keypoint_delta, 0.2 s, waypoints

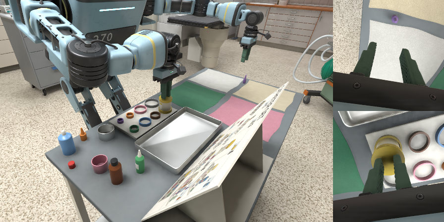R 7 382 719, -1 100 0, -63 -1 -78, 18. L 449 337 1084, 0 100 0, -63 0 -78, 40. Base. Camera 472, 1 54 84, 100 -3 0

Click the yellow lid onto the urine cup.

R500501500500500500500500500 L500500500 B500500500
